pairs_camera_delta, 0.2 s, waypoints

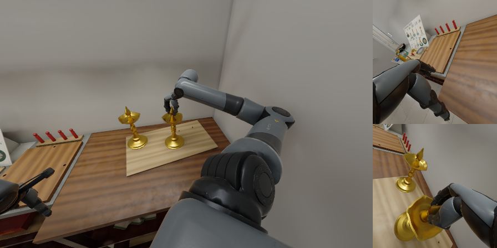R -79 -67 696, 1 80 60, -76 -38 52, 22, tips 17 28 123, 25 67 125, 6 66 125, -13 42 57. L -496 266 414, 0 79 61, 91 26 -33, 96, tips 17 13 122, 29 -106 123, 6 -107 125, -18 -107 121. Base. Head -65 38. Camera 624, 0 -79 -61

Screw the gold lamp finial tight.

R: position x=-1 y=-1 z=+0 rotation rx=+0.5 ry=+21.4 rz=+16.5 grip=-15 thumb thumb_x=+0 thumb_y=+11 thumb_z=-3 index index_x=+0 index_y=-6 index_z=-2 middle middle_x=+0 middle_y=-7 middle_z=-2 ring ring_x=+0 ring_y=+1 ring_z=-1 | L: position x=+0 y=+0 z=+0 rotation rx=+0.0 ry=+0.0 rz=+0.1
